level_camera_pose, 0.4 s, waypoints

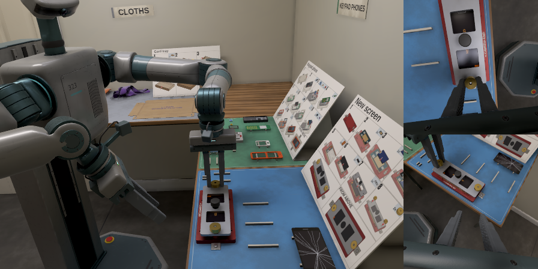R -135 444 571, 49 85 22, 41 0 -91, 42. L 6 527 799, 0 100 1, -100 0 2, 26. Camera 576, -3 42 91, 100 7 0
R466611393549585522541500409042 L501632450500600501400500502026

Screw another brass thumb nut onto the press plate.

L501632449500600500453500589017
